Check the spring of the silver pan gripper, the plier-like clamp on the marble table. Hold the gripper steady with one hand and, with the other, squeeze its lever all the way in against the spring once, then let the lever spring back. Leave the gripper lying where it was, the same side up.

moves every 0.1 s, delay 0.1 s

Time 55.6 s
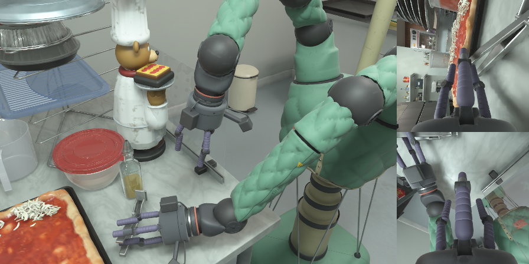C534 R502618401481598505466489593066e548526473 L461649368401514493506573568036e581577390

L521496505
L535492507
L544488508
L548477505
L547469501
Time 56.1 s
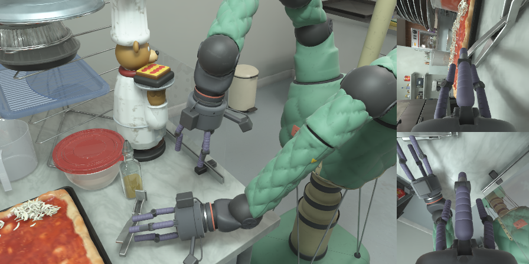C534 R502618401481598505466489593066e548526473 L475646370401515492505573568036e588565385

L537466498
L526471497
L513481498
hold
hold
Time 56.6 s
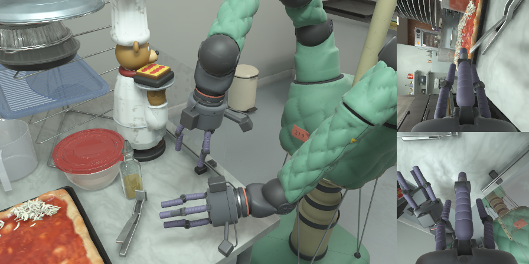C534 R502618401481598505466489593066e548526473 L487635369401514492505573568036e596553383

hold
hold
R500490504 L499499501
R499481506 L497501501500501501500
R498466509500499500500 L494503501500503501500
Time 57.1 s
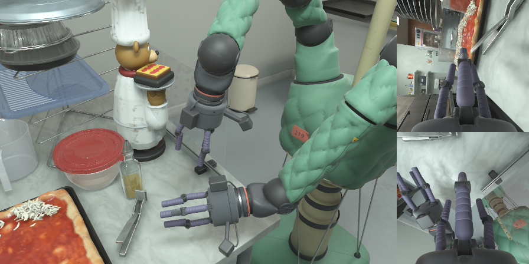C534 R502616402481598505466489593066e548526473 L487635369401514493506573568036e596553383

R497456512500499499500 L492505500499504501500
R497445516500499499500 L490507499499504501500
R498439519500499499500 L488509500500505501500
R502437523500498498500 L487509500500505502500
R505439527500498498500 L487508500500505502500
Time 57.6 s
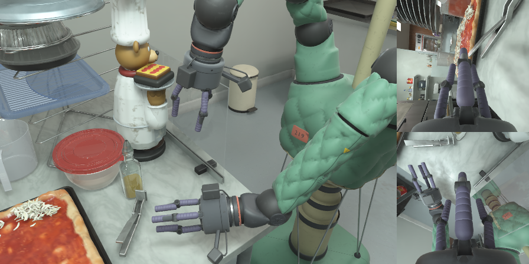C534 R500591409482598504464489593066e552515483 L482639368401512500509573568036e593561382

R513446534500497497500 L488509501500505502500
R520454541500497497500 L488509500500506501500
R529468548500497497500 L488509500499506501500
R535482553500497497500 L488509500499505501500
R540495554500497496500 L487509500500505502500
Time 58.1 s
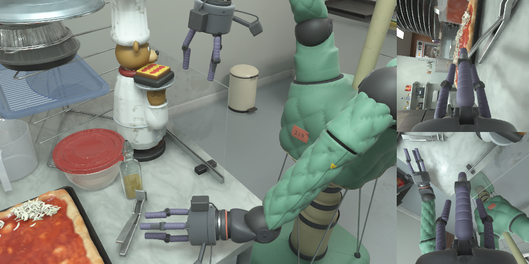C534 R510573427485599503459492591066e560501503 L476644368401510509513574566036e590571381

R542501554500497496500 L487509500500505502500
R543505553500497497500 L487509499500505502500
R542507551500497497500 L487508500500505501500
R537507544 L483505502500503501500
R530505535 L479502503
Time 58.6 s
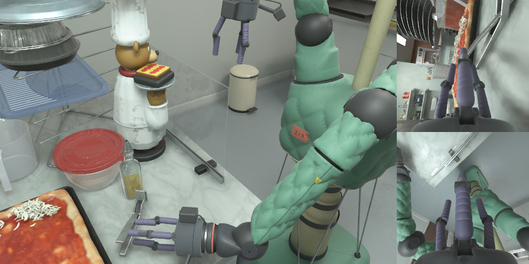C534 R528575450489599501455494589066e571495527 L469649367402507517517574565036e586582383

R521503524 L478500505
R514502515 L481499504
R508501508 L489499503
hold
hold
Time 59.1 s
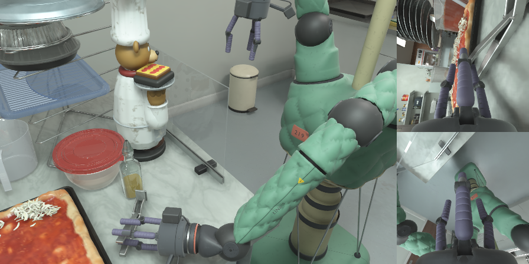C534 R534577457490599501455494589066e575494534 L461649369402507517517574565036e582588387

L501497501500500500464
R501499501 L501498501
hold
hold
hold
hold
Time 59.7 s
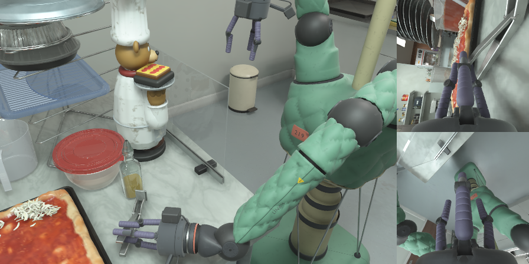C534 R534577457490600502455494589066e575494533 L461649369402507517517574565012e582588387

hold
hold
L501497500
L503495497
L506492493
L510490488499498500500
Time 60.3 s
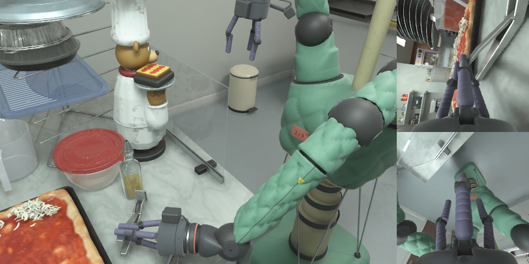C534 R534577457490600502455494589066e575494533 L462648368402507517517574565010e583587386

L511490486500495500500
L509492488500489500500
L506495491500484501500
L503497496500481500500
L502498498500479500500
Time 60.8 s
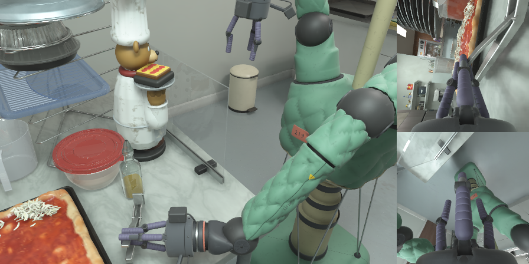C534 R534577457490600502455494589066e575494533 L465646363400507502506574567010e585581385

L500497499500478500500
L501498500500478500500
L500499501500481500500
L500499501501484500500
L500498500501490500500
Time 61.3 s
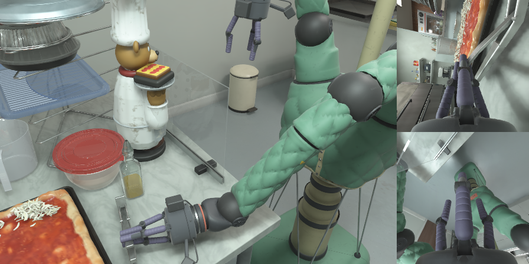C534 R534577457490600502455494589066e575494533 L465646362405507471486574565010e581576392

L501497500
hold
L501498501
hold
hold
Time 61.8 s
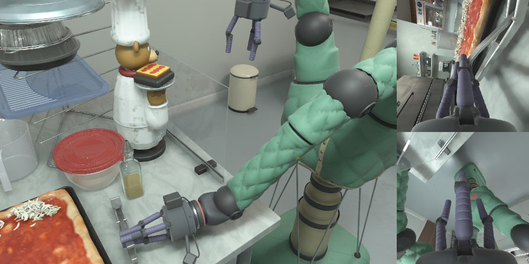C534 R534577457490600502455494589066e575494533 L465646362407508465482574565010e579576394

hold
R502499500
L502498499
hold
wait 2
L497498506
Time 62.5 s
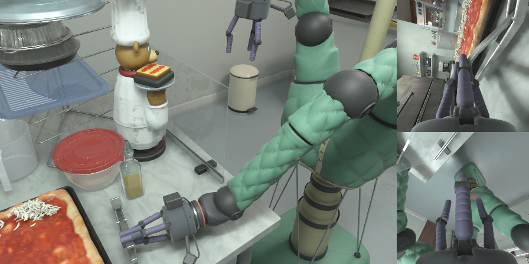C534 R534577457490600502455494589066e575494533 L465646362407508465482574565010e579576394

L493499511
L490501515
L490503515
L493505512
L497505508500500500525
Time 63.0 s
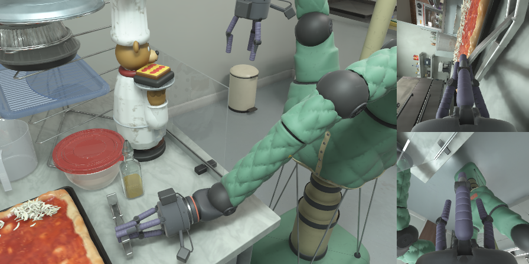C534 R534577457490600502455494589066e575494533 L461648367407508465482574565010e576578398

hold
L501501502
hold
hold
R501498500
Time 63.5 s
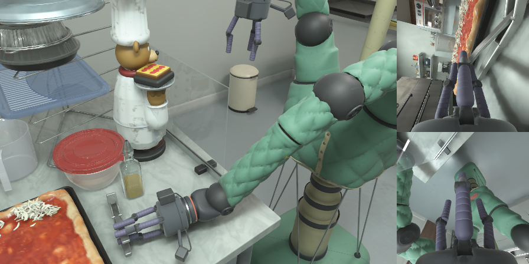C534 R534577457490600502455494589066e575494533 L461649368407508465482574565036e576579399

L503498500
L511498504
L521496508
L532491512
L537486514
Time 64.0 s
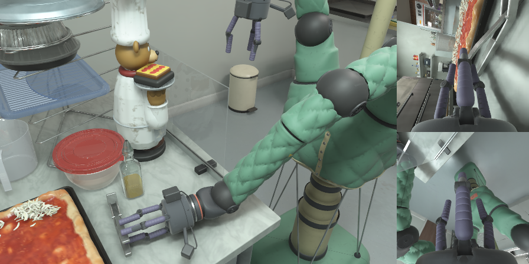C534 R534577457490600502455494589066e575494533 L467648370407508465482574565036e578574397

L528486514500503497500
L515489513501506494500
L506492511502509492500
L503493512502510491500
L503491514502512489500
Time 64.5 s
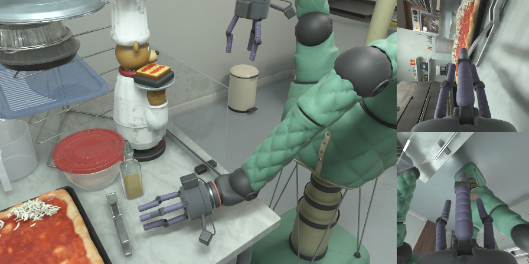C534 R534577457490600502455494589066e575494533 L474644376405517474494574567036e583562395

L504489517503514487500
L504488519503515485500
L505489519504516484540
L504489519504517484540
L504489519503516484540
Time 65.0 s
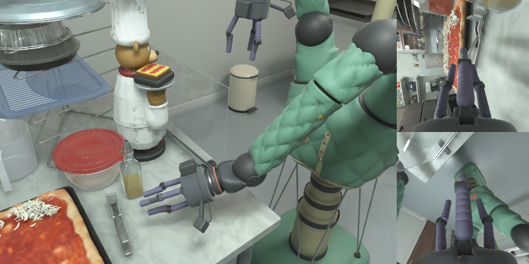C534 R534577457490600502455494589066e575494533 L476640383407536494523569569036e587552393

L502490517503514486540
L502491515502513487540
L501493514502512488540
L500493512502511489500
L500494513502510490500
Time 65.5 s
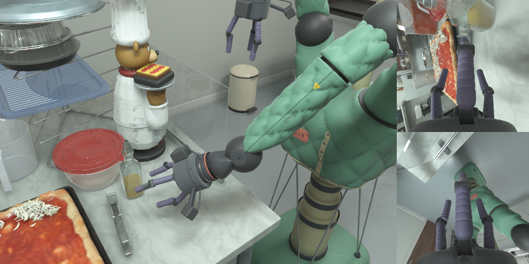C534 R534577457490600502455494589066e575494533 L476637391418555515551558563076e589543393

L499494513502510491500
L499494514503510490500
L497494514503511489500
L497494515502511488500
L496495515502512488500
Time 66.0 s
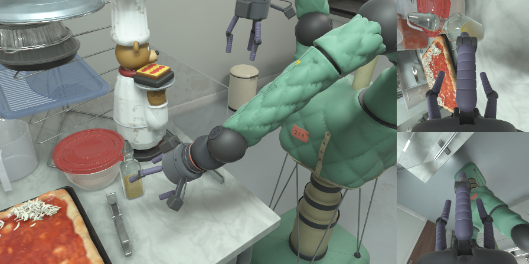C534 R534577457490599502455494589066e575494533 L474634397433567532571545554092e585543395

L496495515502511488500
L497496512502509490500
L498496508501506493500
hold
hold
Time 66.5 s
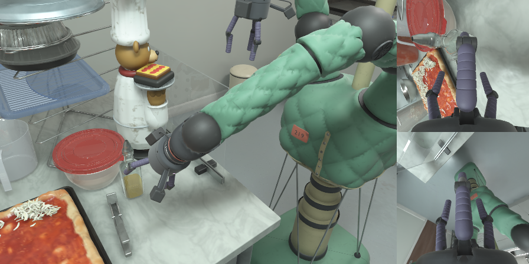C534 R534577457490600502455494589066e575494533 L472633402447574541582534546092e580547398

hold
L498506506
L494514511
L489522515
L484523515
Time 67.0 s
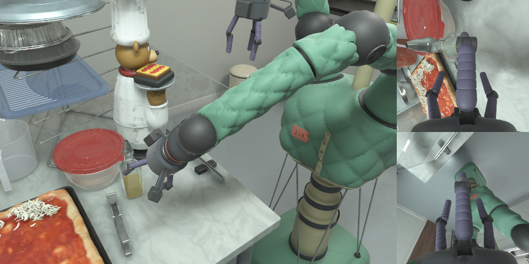C534 R534577457490600502455494589066e575494533 L471636404447574541583533545092e579549399

L484524514
L486520513
L490515510
L494509507
L497504503
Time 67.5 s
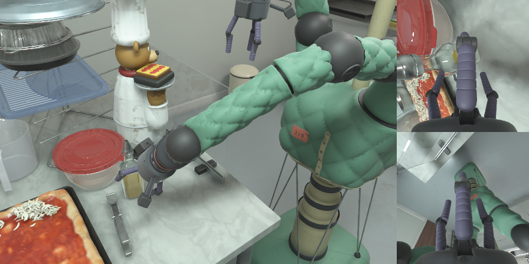C534 R534577457490600502455494589066e575494533 L464646410447574541583533545092e572560403

hold
hold
L502498500500500500473
hold
hold
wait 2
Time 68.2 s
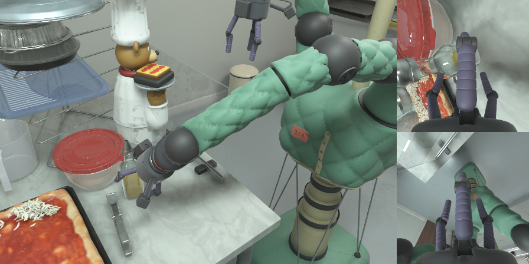C534 R534577457490600502455494589066e575494533 L463647410447574541582533546085e572562404

hold
hold
hold
hold
hold
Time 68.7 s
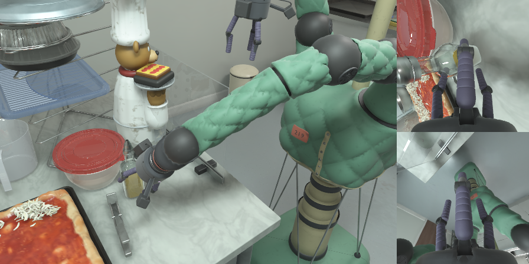C534 R534577457490600502455494589066e575494533 L463647410447574541582534546070e572562404

L502497500
L502494499500499500500
L504493496500494500500
L507493492500489501500
L510494488500484501500
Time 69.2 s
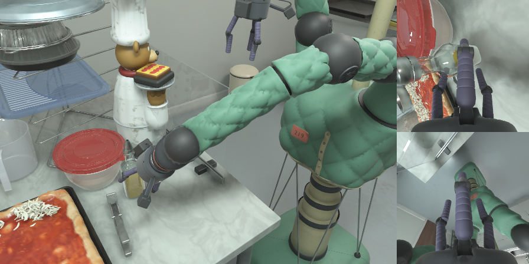C534 R534577457490600502455494589066e575494533 L464646409446575539581533549069e573558403

L512496485500482500500
R502499500 L512497485500482500500
L511498486500483500500
L509499489500486500500
L507501493500490500500
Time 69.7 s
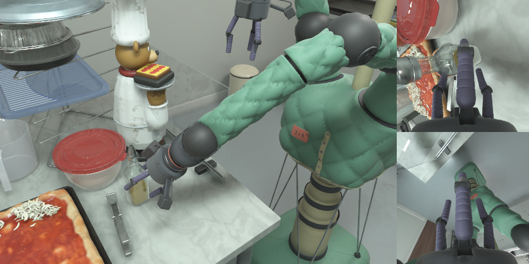C534 R534577457490600502455494589066e575494533 L468646403437574523564533569069e578549401

L504501497
L502501499500498501522
hold
L502499501500500500500
hold
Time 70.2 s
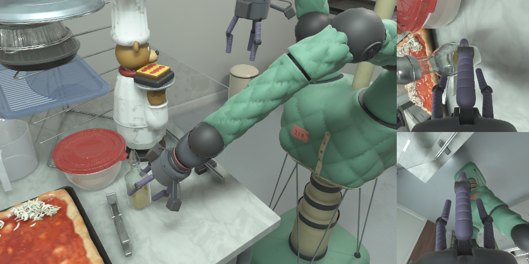C534 R534577457490600502455494589066e575494533 L469647402435574518559534573070e578549401

hold
hold
L502498500
L507491498
L514483496
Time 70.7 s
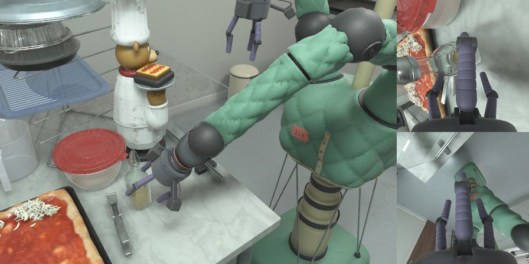C534 R534577457490600502455494589066e575494533 L469647402436574518560533573092e578548401

L523473494
L531465492
L535460491
L537458490
L534461491
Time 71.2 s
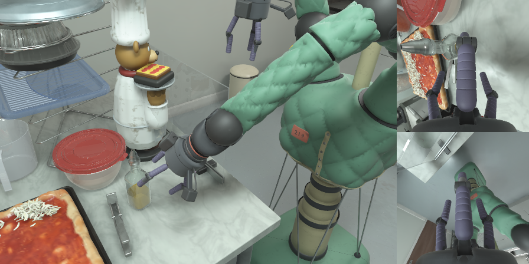C534 R534577457490600502455494589066e575494533 L481634398435574518559534573092e590532398

L530466492
L522475494
L515483496
L508491499
hold
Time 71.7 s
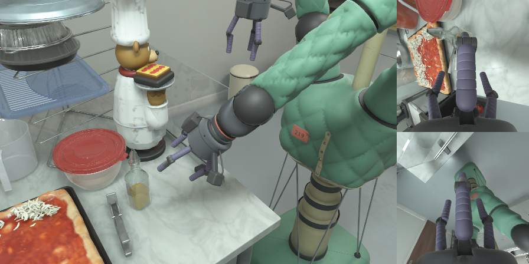C534 R534577457490600502455494589066e575494533 L491622395435574518559534573092e599523397

hold
hold
hold
hold
L501498500
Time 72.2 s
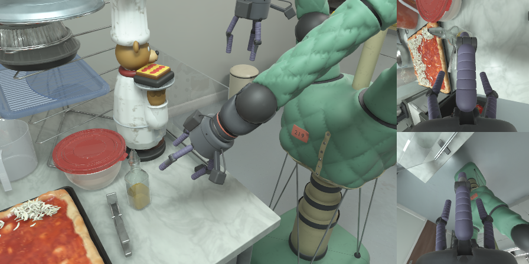C534 R534577457490600502455494589066e575494533 L492621395436574518560533573092e600523397

hold
hold
hold
hold
hold
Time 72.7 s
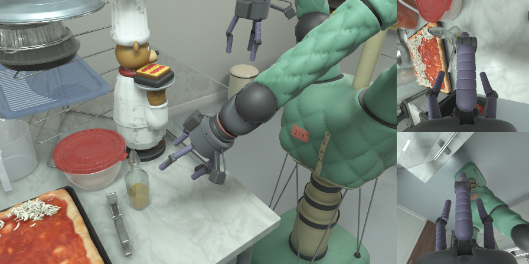C534 R534577457490600502455494589066e575494533 L492621395436574518560533573092e600523397

done
